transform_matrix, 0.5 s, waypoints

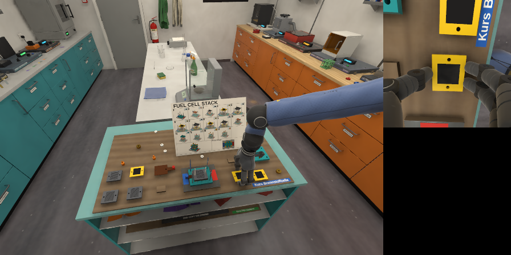R 567 -281 31, 0 0 -100, -100 -8 0, 51, tips 0 -35 176, 15 38 178, -15 39 178. Base. Head -4 42. Camera 139 -12 754, 74 -4 -67, -6 -100 0
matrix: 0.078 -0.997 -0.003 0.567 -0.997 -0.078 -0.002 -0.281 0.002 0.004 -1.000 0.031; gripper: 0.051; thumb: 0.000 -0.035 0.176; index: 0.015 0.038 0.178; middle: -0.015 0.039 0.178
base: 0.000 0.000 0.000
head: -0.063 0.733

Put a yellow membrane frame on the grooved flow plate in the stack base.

matrix: 0.089 -0.996 -0.002 0.568 -0.996 -0.089 0.001 -0.265 -0.002 0.002 -1.000 0.065; gripper: 0.036; thumb: 0.000 -0.027 0.174; index: 0.015 0.030 0.176; middle: -0.015 0.031 0.177
base: 0.000 0.000 -0.001
head: -0.066 0.733
